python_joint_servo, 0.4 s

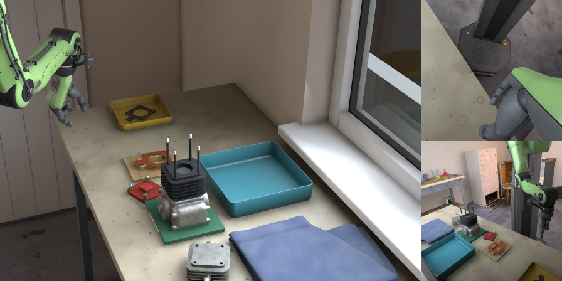R joints 16 -5 78 -100 -150, 481 -145 96, 45 -22 -87, -75 43 -50, 25, tips 15 19 125, 15 74 126, 7 44 74, -10 40 66. Torso joints 856. Base. Camera -1040 -982 1039, 82 24 -52, 29 -96 1
arm.servo_j([0.286, -0.085, 1.367, -1.747, -2.615])
arm.gripper.move(0.025)
arm.move_thumb(0.015, 0.019, 0.125)
arm.move_index(0.015, 0.074, 0.126)
arm.move_middle(0.007, 0.044, 0.074)
arm.move_ring(-0.010, 0.040, 0.066)
torso.move(0.856)
base.move(0.000, 0.000, 0.000)

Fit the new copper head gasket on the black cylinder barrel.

arm.servo_j([0.288, -0.082, 1.364, -1.747, -2.616])
arm.move_index(0.015, 0.075, 0.125)
arm.move_ring(-0.010, 0.041, 0.066)
base.move(0.003, 0.000, -0.040)
